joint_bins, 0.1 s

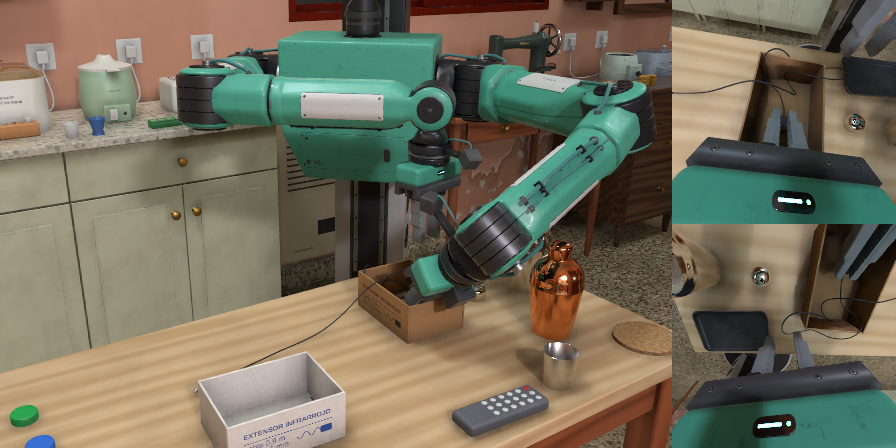R joints 96 -7 -89 85 -85 90 35, 477 193 895, 1 0 -100, 84 -54 1, 28. L joints 95 36 -111 71 143 -90 68, 609 197 843, -53 -48 -70, -67 74 0, 11. Torso joints 504. Camera 1542 287 1308, -91 -21 -35, -22 97 0

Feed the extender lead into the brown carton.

125 127 125 127 126 126 135 65 128 128 128 128 128 128 128 17 128
